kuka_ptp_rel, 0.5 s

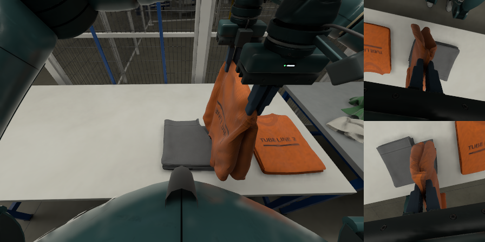R joints 101 29 -81 76 97 -105 -130, 528 -152 1206, 0 1 -100, -1 -100 -1, 8. L joints 117 -12 -87 79 117 -92 91, 324 -152 1221, 0 0 -100, 1 100 0, 6. Torso joints 496. Base. Head 0 48. Camera 108 0 1423, 67 0 -74, 0 -100 0

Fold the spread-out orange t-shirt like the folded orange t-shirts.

R: PTP_REL {A1 -0.03, A2 0.14, A3 0.02, A4 0.08, A5 0.01, A6 0.02, A7 -0.06}
R: GRIP(6.5)
L: PTP_REL {A1 0.01, A2 -0.19, A3 -0.02, A4 -0.22, A5 0.00, A6 -0.04, A7 -0.04}
L: GRIP(4.1)
SET_base({forward 4.3, left 90.2, turn_left 0.00})
